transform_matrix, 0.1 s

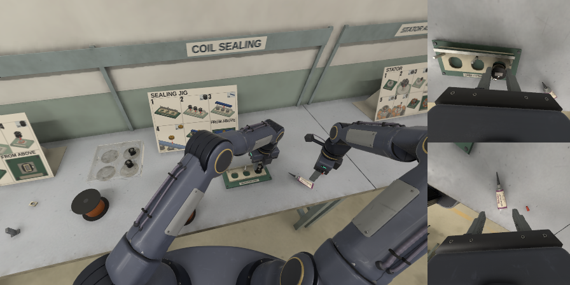R 443 -414 107, 0 0 -100, 80 -60 0, 60. L 505 -206 58, 0 0 -100, 23 -97 0, 31. Base. Head 0 49. Camera 52 -3 741, 66 0 -75, 0 -100 0
right matrix: 0.604 0.797 -0.002 0.443 0.797 -0.604 0.005 -0.414 0.003 -0.005 -1.000 0.107; gripper: 0.060
left matrix: 0.974 0.229 0.001 0.505 0.229 -0.974 0.001 -0.206 0.001 0.000 -1.000 0.058; gripper: 0.031
base: 0.000 0.000 0.000
head: 0.000 0.852

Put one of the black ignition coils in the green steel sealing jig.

right matrix: 0.605 0.796 -0.001 0.443 0.796 -0.605 0.004 -0.414 0.002 -0.003 -1.000 0.107
left matrix: 0.974 0.227 0.002 0.505 0.227 -0.974 0.000 -0.206 0.002 0.001 -1.000 0.054; gripper: 0.028
head: -0.003 0.851
